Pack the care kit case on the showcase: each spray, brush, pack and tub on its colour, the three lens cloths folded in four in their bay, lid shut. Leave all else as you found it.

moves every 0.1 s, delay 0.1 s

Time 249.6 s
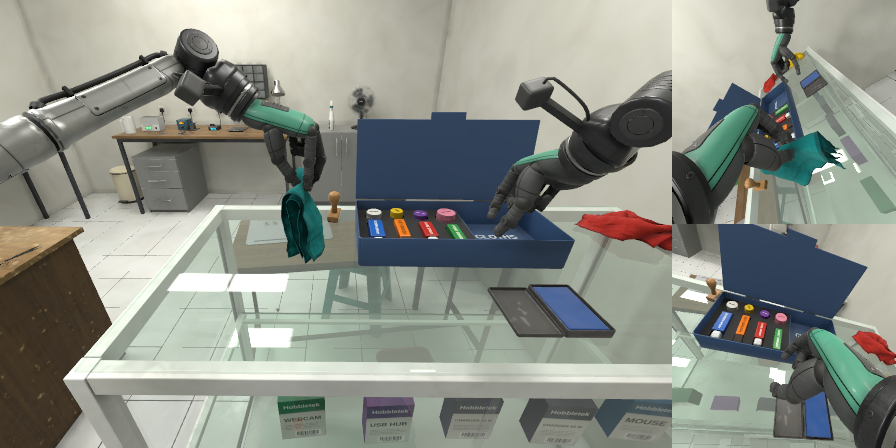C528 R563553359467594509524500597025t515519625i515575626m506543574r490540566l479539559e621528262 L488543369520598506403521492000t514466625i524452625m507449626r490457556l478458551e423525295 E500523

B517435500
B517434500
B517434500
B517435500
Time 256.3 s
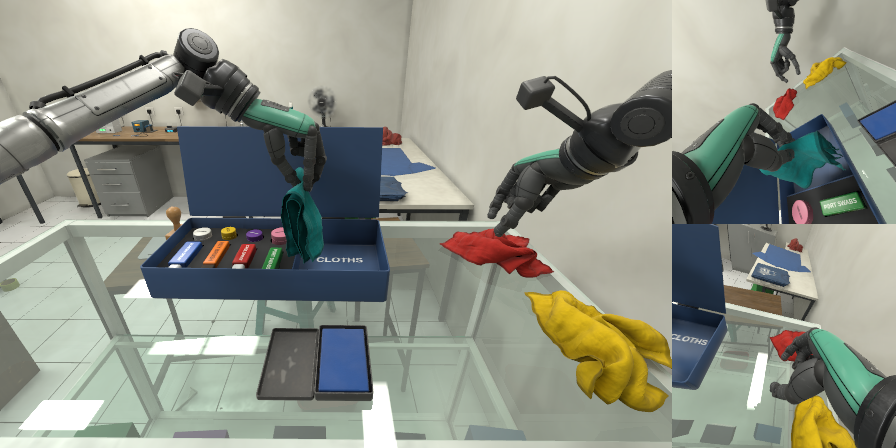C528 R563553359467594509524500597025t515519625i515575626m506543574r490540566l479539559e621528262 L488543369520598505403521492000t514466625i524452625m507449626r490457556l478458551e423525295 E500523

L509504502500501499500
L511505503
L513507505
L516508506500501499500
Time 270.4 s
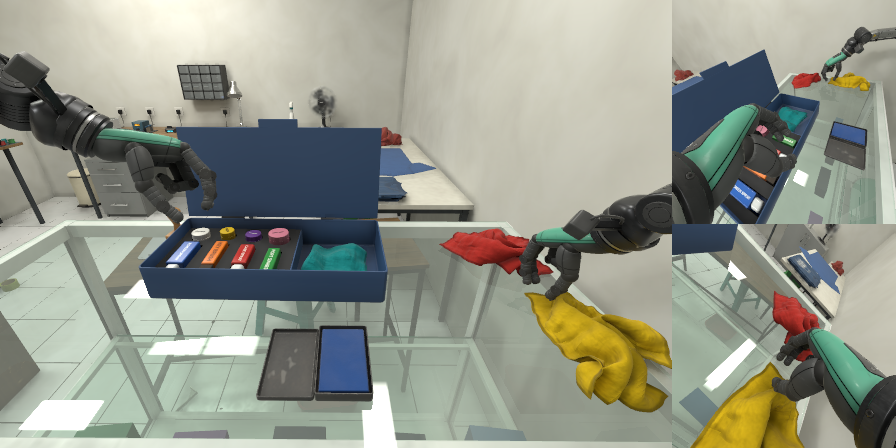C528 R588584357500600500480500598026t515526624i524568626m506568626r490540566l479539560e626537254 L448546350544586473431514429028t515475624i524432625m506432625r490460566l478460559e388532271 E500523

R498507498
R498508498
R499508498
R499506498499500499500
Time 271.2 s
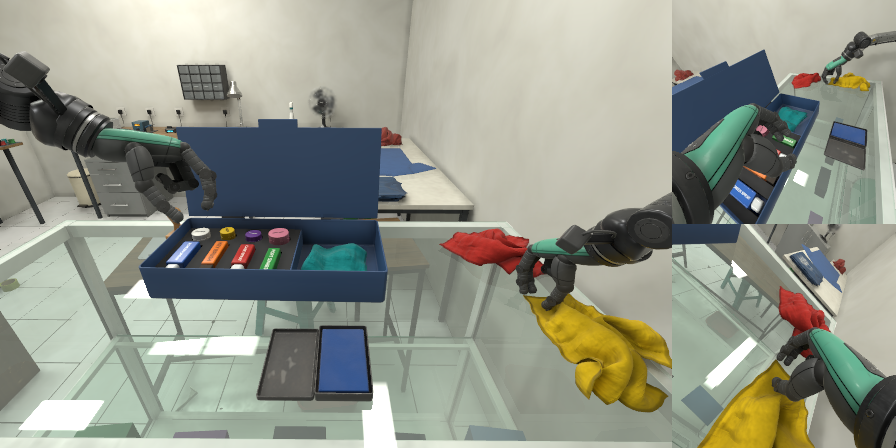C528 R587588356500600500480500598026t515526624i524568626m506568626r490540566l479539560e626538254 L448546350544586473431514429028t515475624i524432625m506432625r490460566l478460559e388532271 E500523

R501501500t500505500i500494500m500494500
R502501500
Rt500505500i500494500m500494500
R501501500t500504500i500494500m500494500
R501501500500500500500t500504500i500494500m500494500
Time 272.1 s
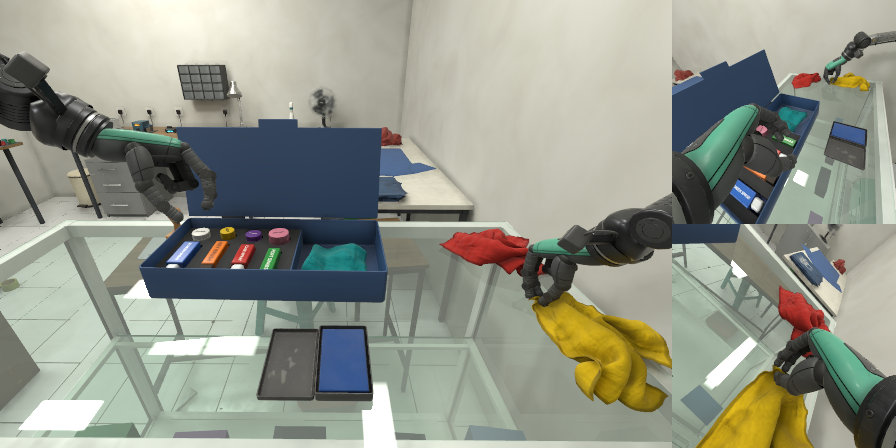C528 R588588356500600500480500598002t515536624i524554626m506553625r490540566l479539560e626538254 L448546350544586473431514429028t515475624i524432625m506432625r490460566l478460559e388532271 E500523

Rt500505500i500495500m500495500
Rt500506500i500494499m500495500
R500501500t500503499i499497499m500499499
Rt501510497i498494498m499495497r500500499l500500499
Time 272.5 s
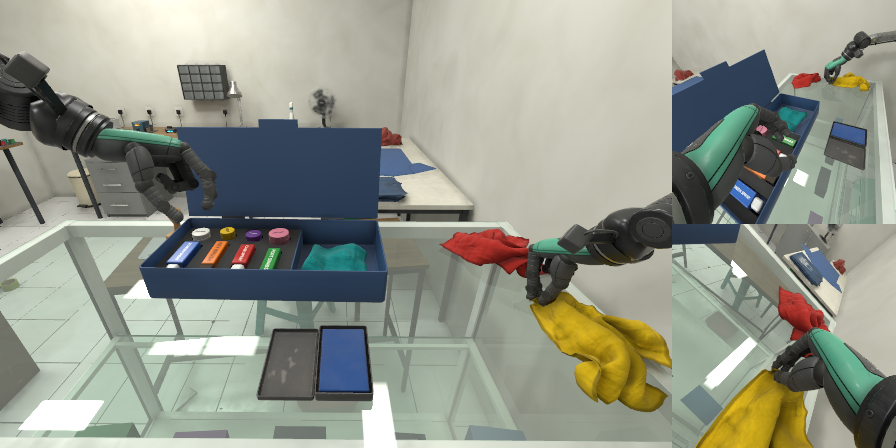C528 R588588356500600500480500598000t515536626i525550625m507551626r490540566l479539560e626538254 L448546351544586473431514429028t515475624i524432625m506432625r490460566l478460559e388532271 E500523

Rt501517494i497493497m499491496r500500497l501500497
Rt502520493i497492497m499490496
Rr500500497l501501497
Rr500500497l501501497
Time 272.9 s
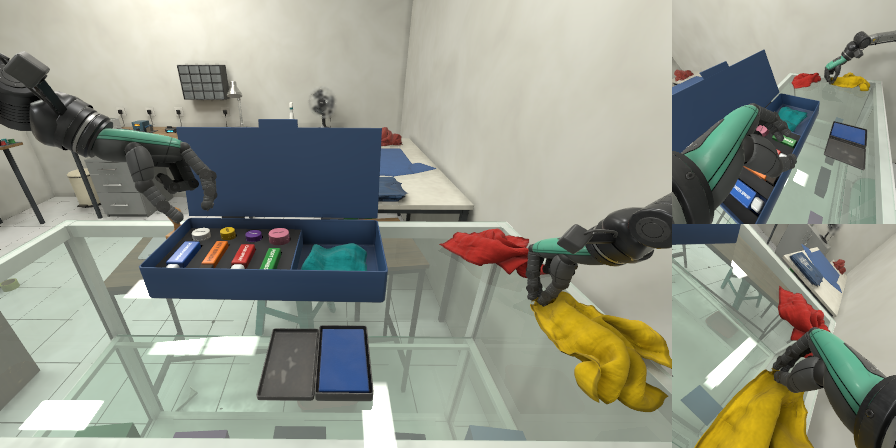C528 R588588356500600500480500598000t514536625i523549625m507550626r490540563l479539556e626538254 L448546350544586473431514429028t515475624i524432625m506432625r490460566l478460559e388532271 E500523

hold
Rr500500497l500500498
R501499500l500500498
R501497499500500501500r500501497l500500498
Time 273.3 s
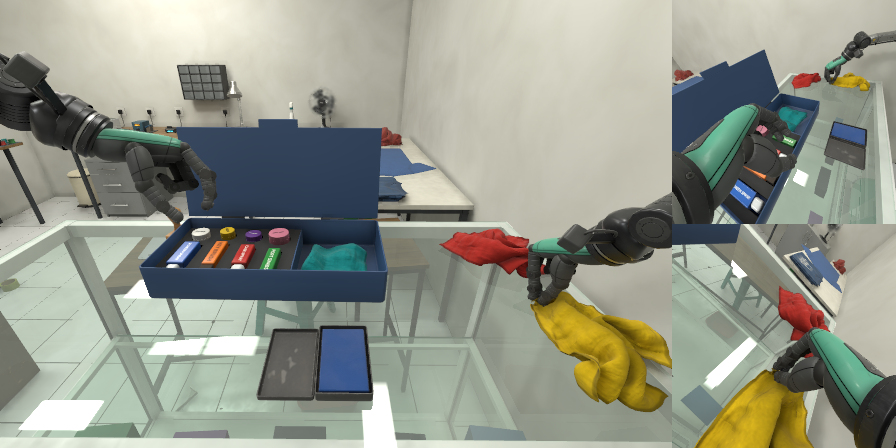C528 R588587356500600500480500598000t514536625i523549625m507549626r490540560l479540554e626538254 L448546350544586473431514429028t515475624i524432625m506432625r490460566l478460559e388532271 E500523

R500494499500501501500l500501498
R500490499500501501500r500501498
R499487498500501502500r500501498
R500485497500502502500l500501499
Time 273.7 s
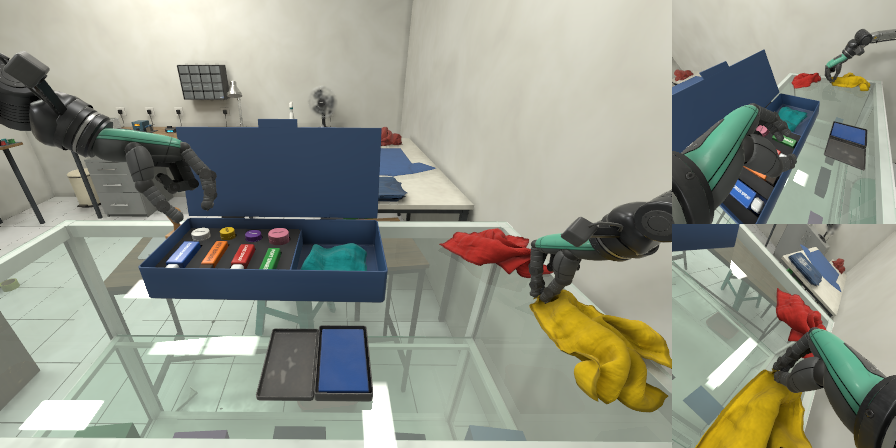C528 R587584355498600500481500598000t514536625i523549625m507549626r490541557l478541552e626538253 L448546350544586473431514429028t515475624i524432625m506432625r490460566l478460559e388532271 E500523

R500485497500502502500r499501499
R500485498500502502500r499502499
R499487498
R499489499500501501500
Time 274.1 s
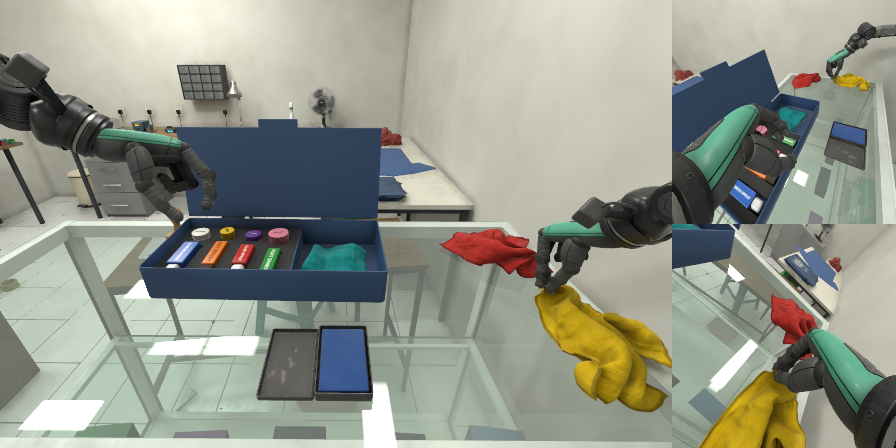C528 R587578354496600500484500599000t514536625i523549625m507549626r490543556l478542551e626537252 L448546350544586473431514429028t515475624i524432625m506432625r490460566l478460559e388532271 E500523

R500492499499501501500
R500494499499501501500
hold
hold
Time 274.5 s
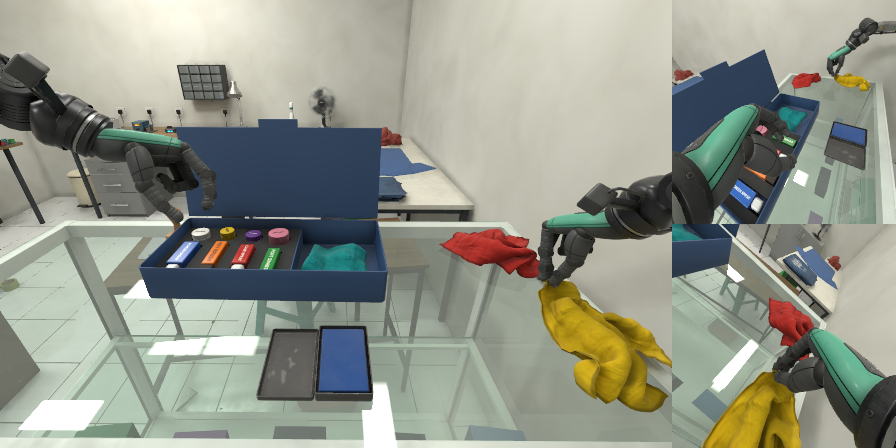C528 R587576354495600499485500599000t514536625i523549625m507549626r490543556l478542551e626537252 L448546350544586473431514429028t515475624i524432625m506432625r490460566l478460559e388532271 E500523

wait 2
R500497499
R499493498500501501500
R498488497500501502500
R497485496500501502500
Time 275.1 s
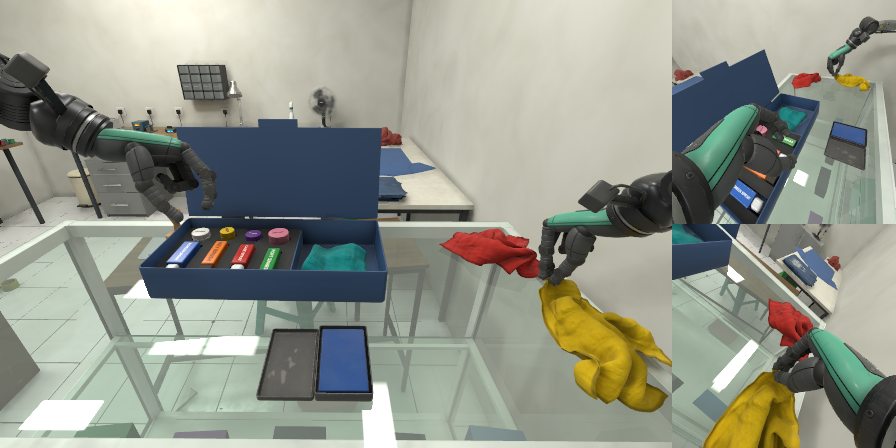C528 R587573353493600499486500599000t514536625i523549625m507549626r490543556l478542551e626536252 L448546350544586473431514429028t515475624i524432625m506432625r490460566l478460559e388532271 E500523

R496482495500501503500
R496479494500502504500e500494497 Le499500500
R495474494500502504500
R494470493500502505500
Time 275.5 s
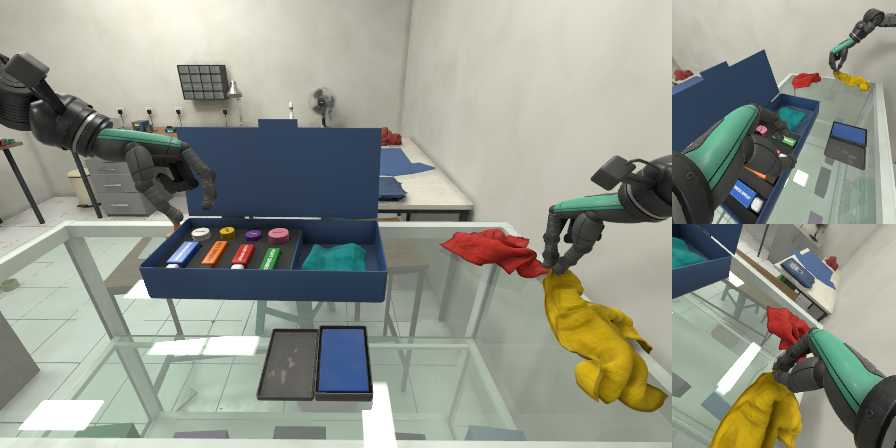C528 R585566351489599499488499599000t514536625i523549625m507549626r490543556l478542551e627534250 L448546350544586473431514429028t515475624i524432625m506432625r490460566l478460559e388532271 E500523

R493467491499502506500
R493464491499503506500
R493462492499503506500
R492462492499502506500
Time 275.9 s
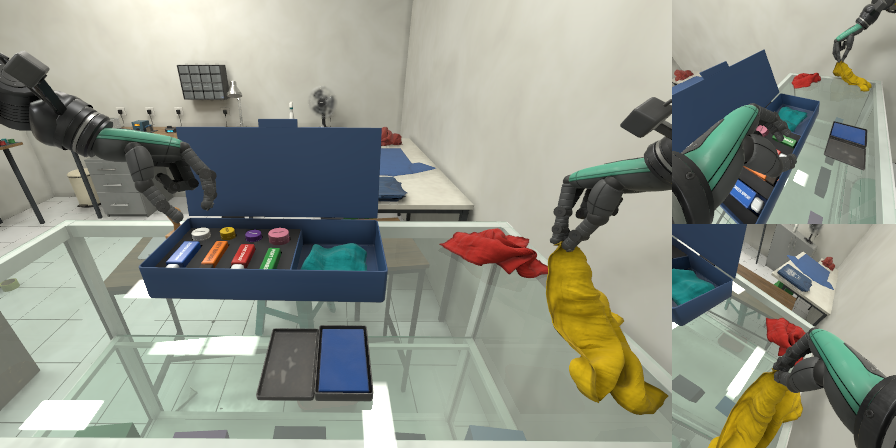C528 R582551347481598499492499600000t514536625i523549625m507549626r490543556l478542551e626532250 L448546350544586473431514429028t515475624i524432625m506432625r490460566l478460559e388532271 E500523

R492461493500502506500
R492461494500502506500
R492461494500502507500e496488505
R492462495499501507500e496487504
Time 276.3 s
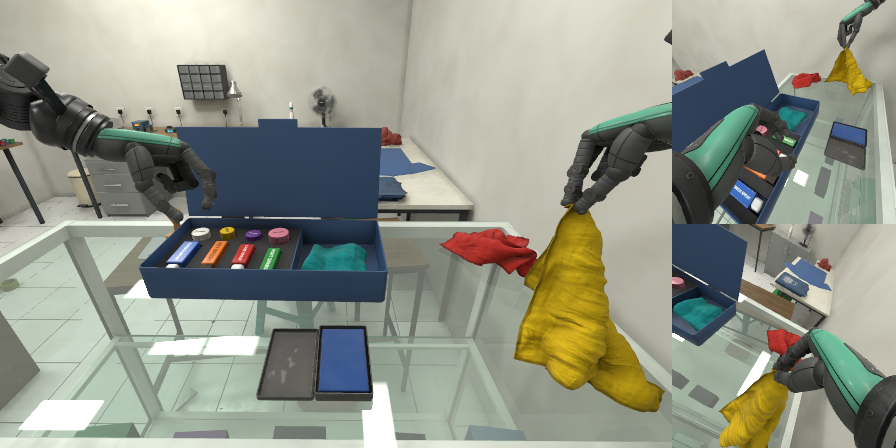C528 R578533344471596499495499600000t514537625i523549625m507549626r490543556l478542551e625528252 L448545350544586473431514429028t515475624i524432625m506432625r490460566l478460559e388532271 E500523

R493462496499501507500
R492462497500501507500
R492462497500501507500
R491462497500501507500
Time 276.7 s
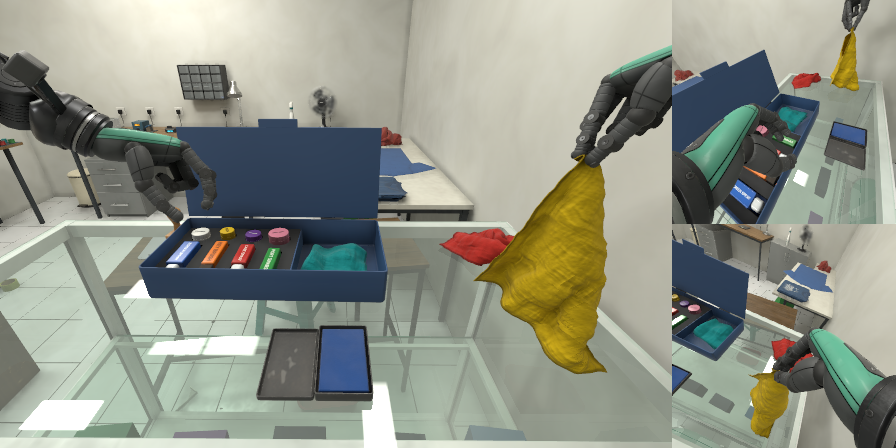C528 R575519343463593499497499600000t514537625i523549625m507549626r490543556l478542551e623523256 L448546350544586473431514429028t515475624i524432625m506432625r490460566l478460559e388532271 E500523

R489463497500501507500
R485464498500500507500
R479468499500500506500
R474472499500500506500
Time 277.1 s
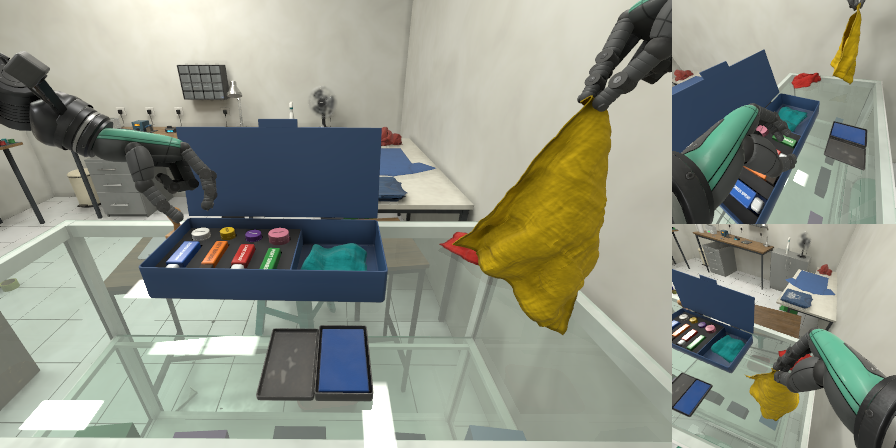C528 R568502342453588499498499600000t514537625i523549625m507549626r490543556l478542551e618517260 L448546350544586473431514429028t515475624i524432625m506432625r490460566l478460559e388532271 E500523

R469479500500499506500e490487508
R465485500500498505500
R462491501500498504500
R461495502500498504500
